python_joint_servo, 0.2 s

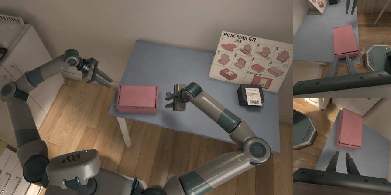R joints 106 56 -95 115 -76 66 -44, 584 -195 130, 20 42 -88, 95 15 29, 30. L joints 91 49 -74 104 -72 74 -24, 615 144 160, 11 -57 -82, -98 -18 -1, 27. Torso joints 508. Base. Camera -22 -260 1207, 49 15 -86, 24 -97 -3
right.servo_j([1.844, 0.974, -1.656, 2.007, -1.329, 1.147, -0.765])
right.gripper.move(0.030)
left.servo_j([1.582, 0.848, -1.283, 1.814, -1.254, 1.285, -0.418])
left.gripper.move(0.027)
torso.move(0.508)
base.move(0.000, 0.000, 0.000)

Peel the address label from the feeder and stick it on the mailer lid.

right.servo_j([1.858, 1.105, -1.678, 2.008, -1.395, 1.145, -0.875])
left.servo_j([1.586, 0.847, -1.284, 1.817, -1.249, 1.295, -0.412])
